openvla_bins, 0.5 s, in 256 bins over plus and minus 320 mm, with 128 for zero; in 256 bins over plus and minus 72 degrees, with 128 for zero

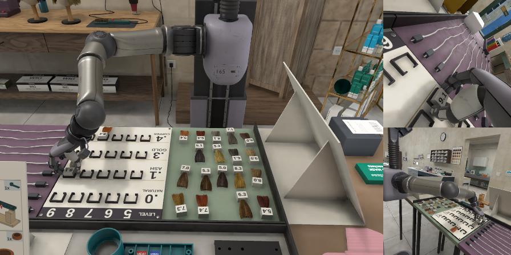R -345 119 765, 0 81 59, -100 0 0, 33, tips 13 16 105, 20 62 105, 6 62 106, -9 34 53. Base. Camera 1433, 1 -82 -58

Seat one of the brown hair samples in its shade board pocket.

134 118 121 128 127 127 98 128 129 128 128 128 128 128 128 128 128 128 128 128 128 128
